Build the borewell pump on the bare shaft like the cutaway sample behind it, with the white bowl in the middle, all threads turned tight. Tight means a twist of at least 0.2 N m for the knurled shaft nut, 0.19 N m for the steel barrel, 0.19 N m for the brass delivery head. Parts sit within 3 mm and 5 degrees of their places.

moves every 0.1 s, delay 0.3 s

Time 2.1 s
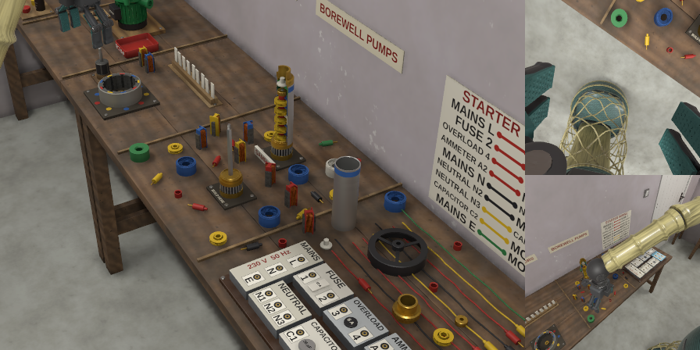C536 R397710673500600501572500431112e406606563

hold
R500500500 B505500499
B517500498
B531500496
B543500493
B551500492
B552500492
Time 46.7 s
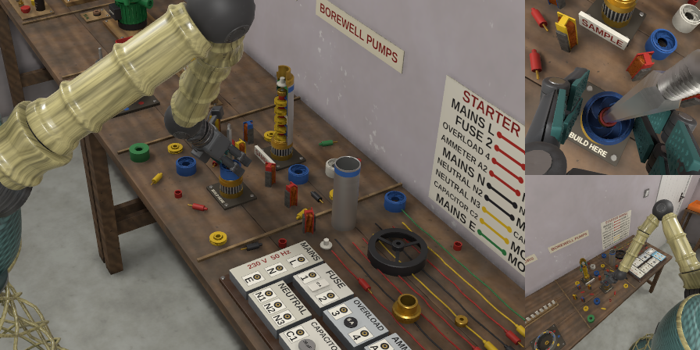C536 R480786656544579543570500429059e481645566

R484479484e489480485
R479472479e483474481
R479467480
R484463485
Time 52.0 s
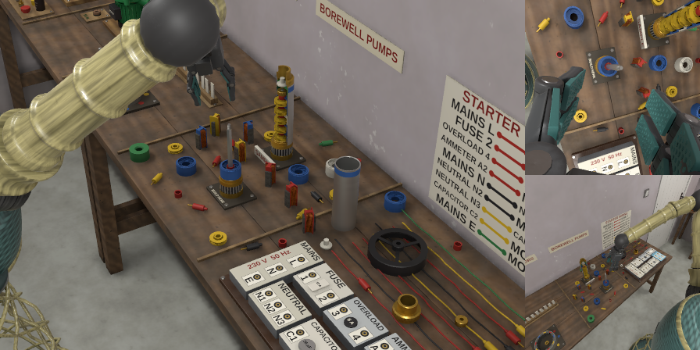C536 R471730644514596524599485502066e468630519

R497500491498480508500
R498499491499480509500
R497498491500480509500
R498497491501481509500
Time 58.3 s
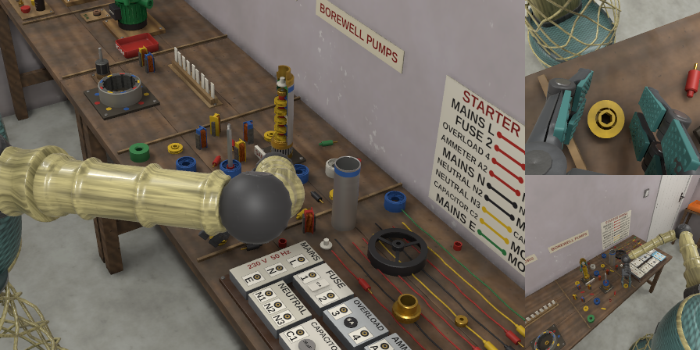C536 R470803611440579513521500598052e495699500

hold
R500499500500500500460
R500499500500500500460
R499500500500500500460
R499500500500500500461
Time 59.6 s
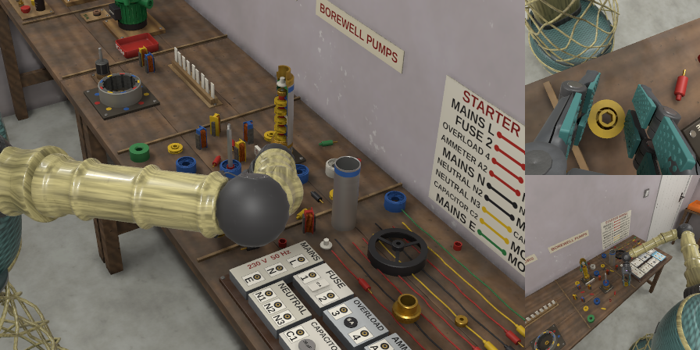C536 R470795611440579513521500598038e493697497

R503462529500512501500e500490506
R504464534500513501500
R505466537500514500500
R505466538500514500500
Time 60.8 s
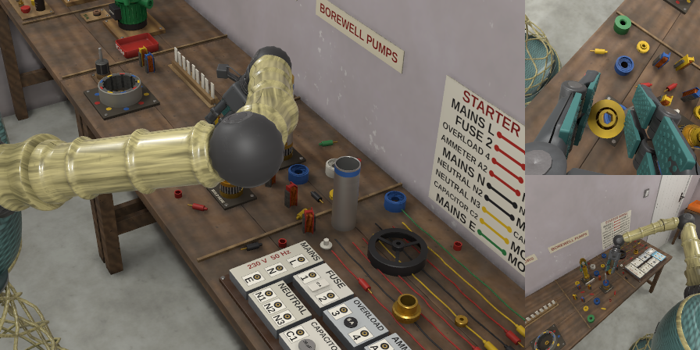C536 R476748647454579541566500575038e491675508

R501511504e504507503
R499508500e503507500
R499503500
hold
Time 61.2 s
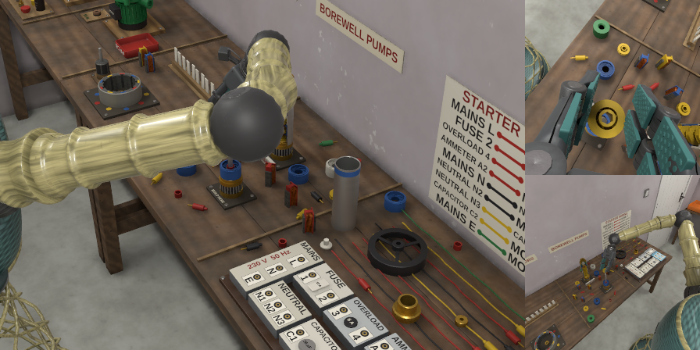C536 R477745656457579543571501570038e492670515

hold
R499505500
R499510500
R500513500
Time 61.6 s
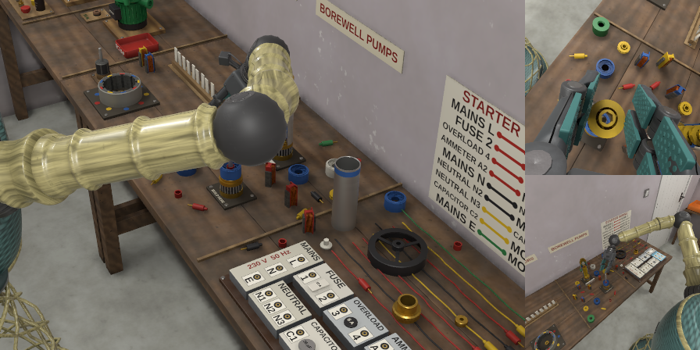C536 R477747657457579544571500570038e493672516

R500513500
R499514500
R499514500
R500516500
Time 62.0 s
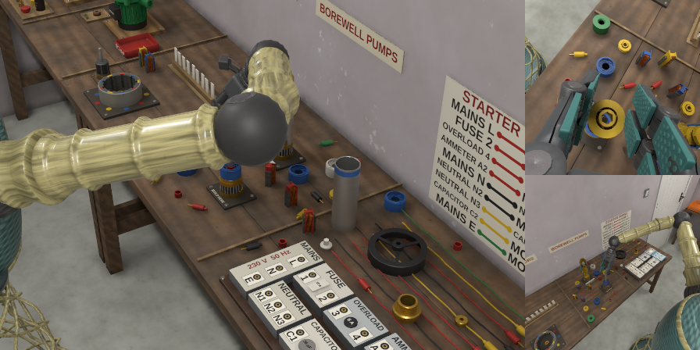C536 R477751657457579544571500570038e493673516

R499518500
R499522501
R499526501
R499528501
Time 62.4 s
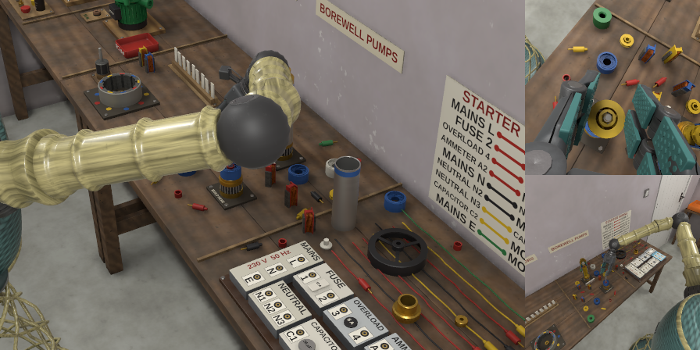C536 R477757656457579544571500570038e494675517

R499529500
R499528500500501500500
R499527500
R499527500
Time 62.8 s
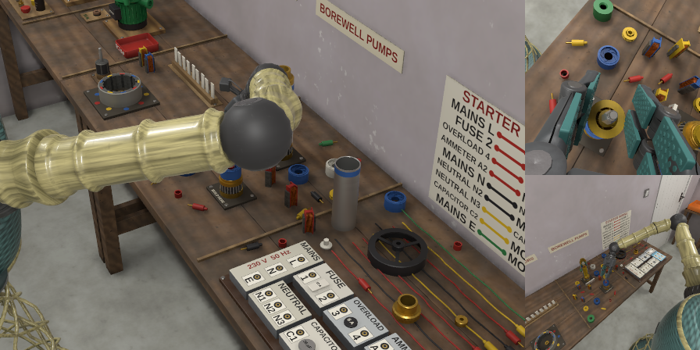C536 R477765656457579544571500570038e496678519

R499526500e505515505
R499524500e504513504
R499521500
R499519500
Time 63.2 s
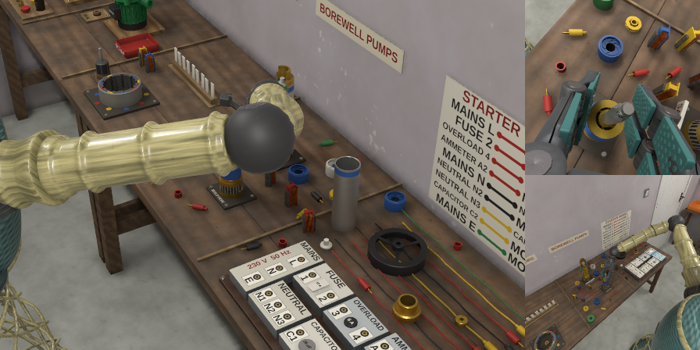C536 R477775656458579544572499570038e497681522

R499516500
R499514500
R499513500
R500508500
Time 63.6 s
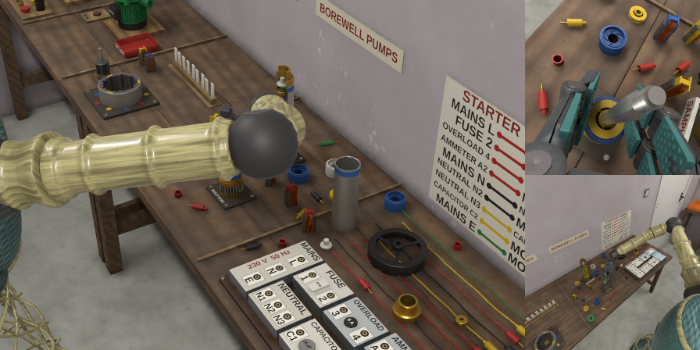C536 R477782656457579544572500570038e498684523

R500503500
R499502500
hold
hold
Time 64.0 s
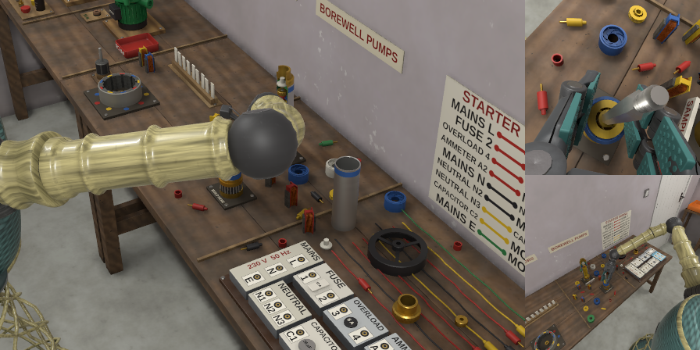C536 R477782656458579545572499569038e498684523

R499502500500500501516
hold
hold
R500499501
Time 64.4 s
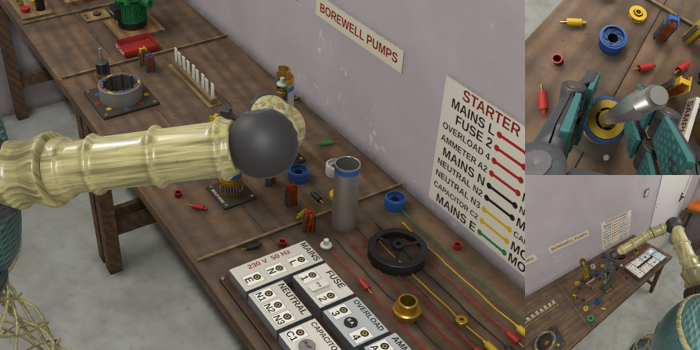C536 R477782656458579544572499570038e498684523

R503494497
R509487491
R515480484500499500500
R519475480500498500500
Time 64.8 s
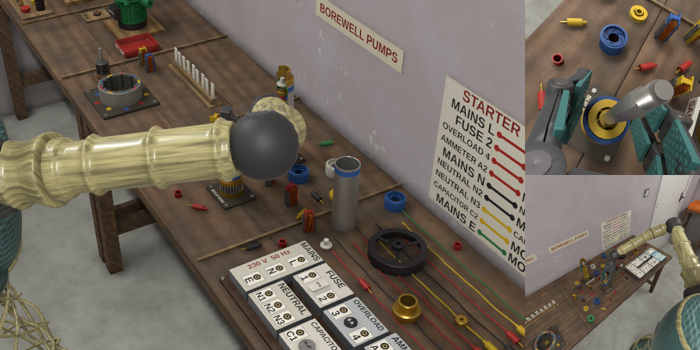C536 R477782656457579545572500569054e498685523

R519472481499495500500
R514472485499490500500
R508471491500486500500
R502470496500484500500
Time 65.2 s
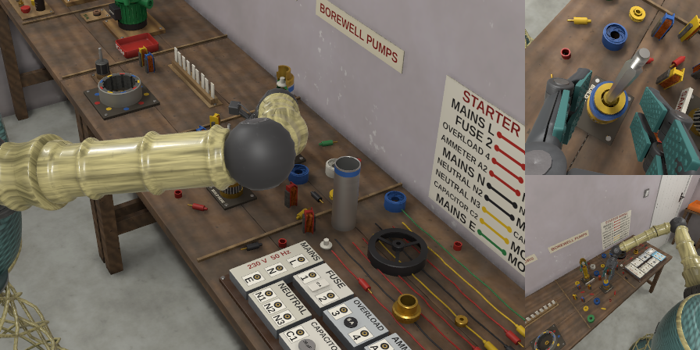C536 R483774650457578544571500570054e496684514

R498468499500484500500
R496468501499483500500e502493515
R492470503499483500500
R488474504500483500500
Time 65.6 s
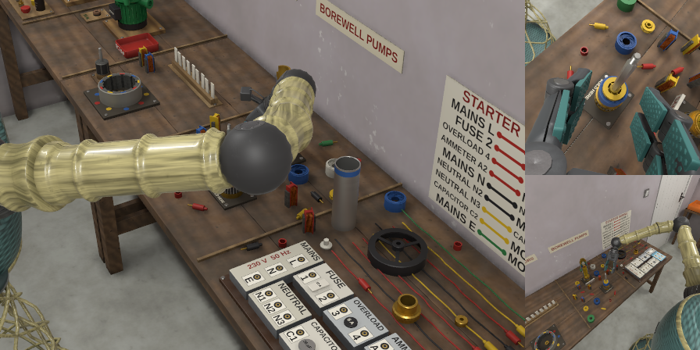C536 R487761645449579536557500582054e495682512

R483479506500483500500
R478485508500483500500
R474491510500483500500
R473496510499483501500
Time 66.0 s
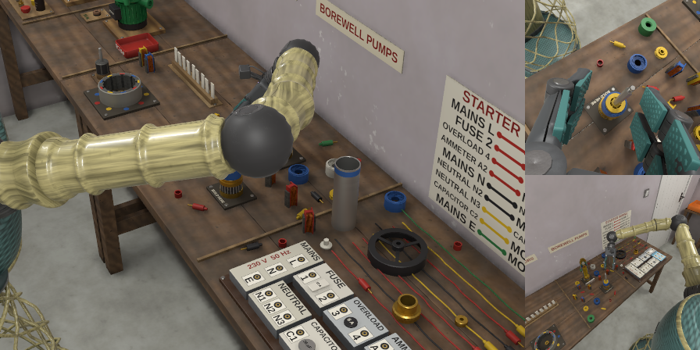C536 R485750646443579523538500593054e495678518

R473499509499483501500
R471500510500482500500
R471500510500482500500
R471502510500482500500
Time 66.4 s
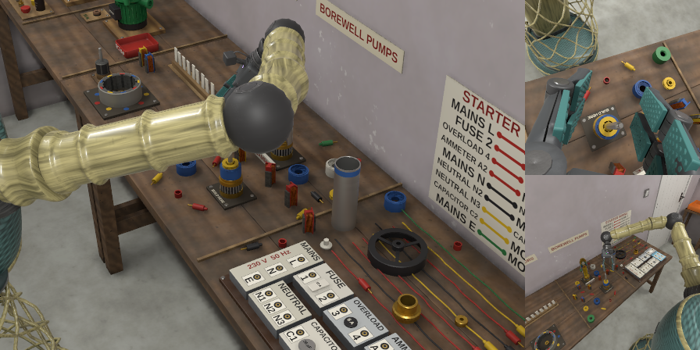C536 R474744649439579506510500600054e496674529

R472505510500482500500e500500533
R473509509500481500500
R476514508500482501500
R479519507500482501500
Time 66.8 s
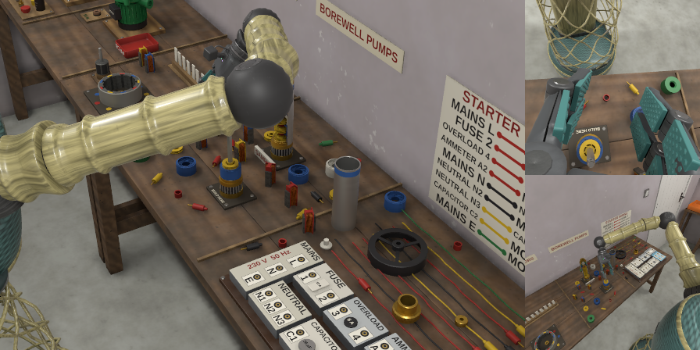C536 R462744654440579489482500598054e496672543

R484525506500482500500
R489529504500482500500
R493531502500482500500
R496533500500482500500e500517526
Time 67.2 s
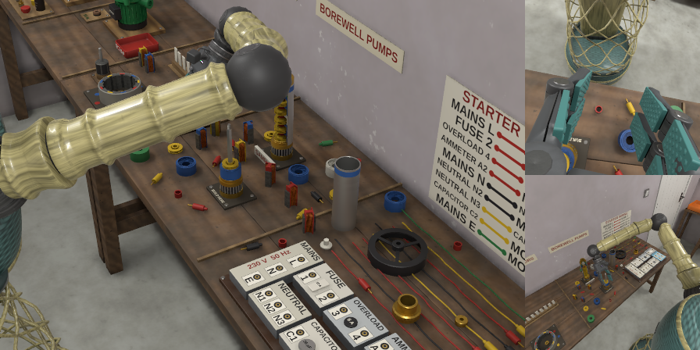C536 R452749657444579474459500591054e496673559

R498535500501482500500
R499536499501482500500
R499537498500483500500
R497539497500485499500
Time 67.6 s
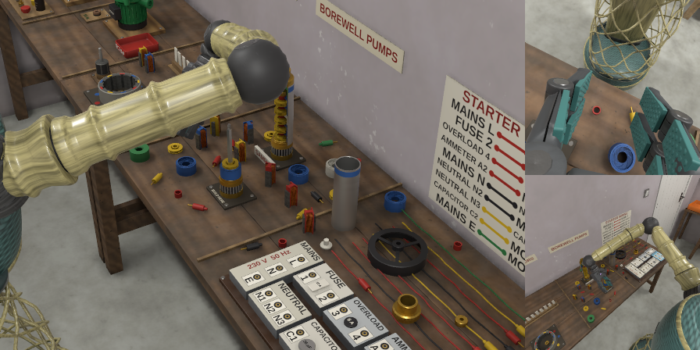C536 R448762658453578460435500576054e496679572

R497539497500490499500e500519516
R497537496e502522510
R498532495501499500500
R498523496
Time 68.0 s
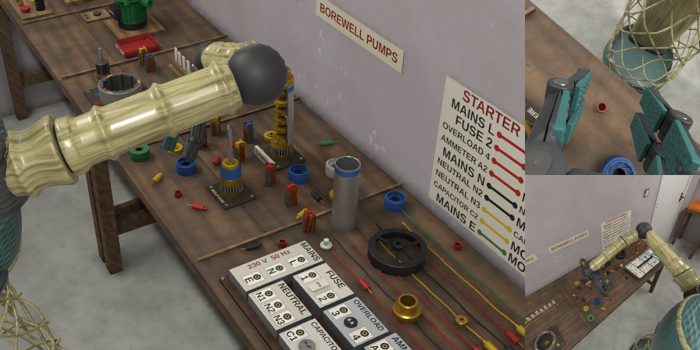C536 R447781658466578448416500554054e495686582

R498513498
hold
R499500500
hold
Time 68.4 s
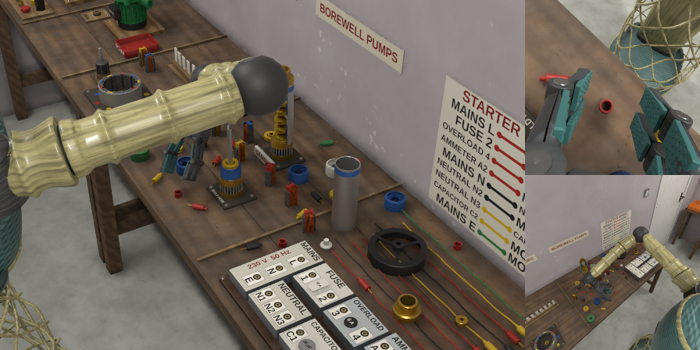C536 R446795656469579447414500551054e496694585

hold
R498506496500500500478
R496512493
R496514492
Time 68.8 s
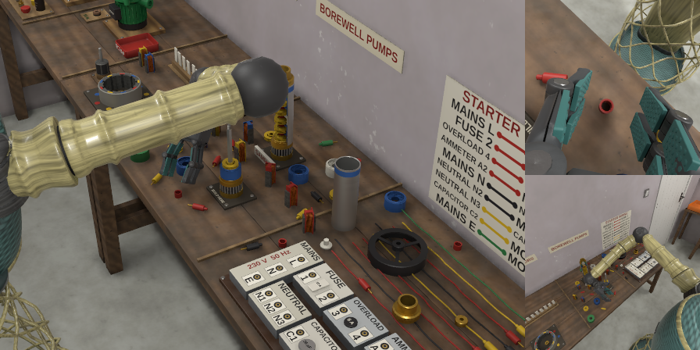C536 R446796656469579447414500551054e496694585

R496513493
R497512495
R498510497e501507500
R499505499e501506499
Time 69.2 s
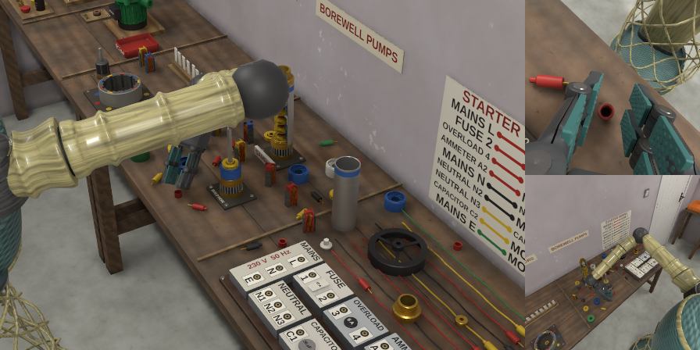C536 R445800653469579447414500551032e496696585

hold
hold
hold
R500500500500500500468
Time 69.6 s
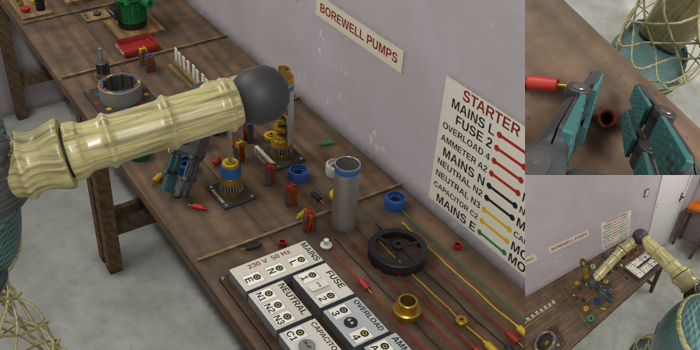C536 R444804652469579447414500551032e497699585

hold
hold
hold
hold
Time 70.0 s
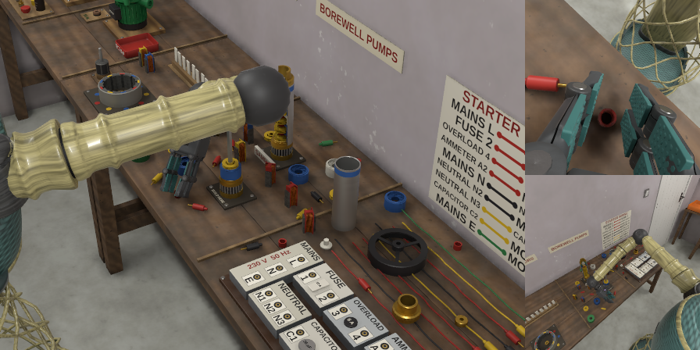C536 R444804652469579447414500551027e497699585

hold
R500493500
R500481500
R499470500500502500500
R499463500500504500500e501481486
